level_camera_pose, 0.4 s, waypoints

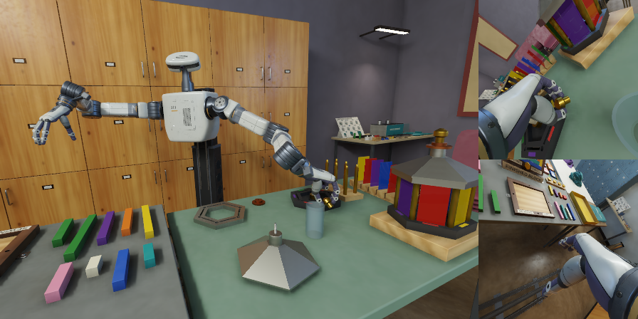R -734 86 906, 0 100 0, -36 0 -93, 96, tips 15 -12 123, 21 106 124, 4 106 125, -13 107 122, -28 104 102. L 290 312 730, 20 97 13, -97 21 -14, 23, tips 15 -29 124, 24 -66 125, 6 -67 125, -11 -43 56, -22 -42 51. Base. Camera 368, -1 21 98, 100 4 0
R316521476500600500464500407096t500500500i500500500m500500500r500500500l500500500 L573578433520597513403521486023t500500500i500500500m500500500r500500500l500500500 B500500500

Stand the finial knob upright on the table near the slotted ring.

L555577434519588543403512519008t501489497i499504499m500505498r500501500
